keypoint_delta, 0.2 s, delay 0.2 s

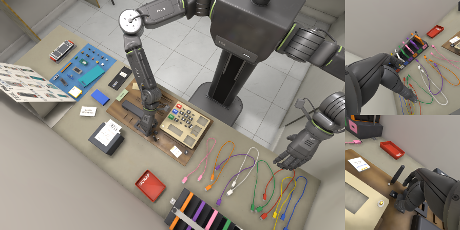R -121 868 253, 18 98 -11, -52 0 -85, 14, tips 14 21 90, 14 58 92, 5 37 62, -9 33 56, -18 32 50. L 347 608 105, 0 100 0, 58 0 81, 81, tips 13 10 103, 18 -89 104, 3 -90 105, -11 -90 102, -24 -88 86. Base. Camera 1738, -3 93 36, 100 3 0

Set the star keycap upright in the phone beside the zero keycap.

R505529497503500504498501497t501499500i500501500m500500499r500501499l501500499 L500500500 B500500500
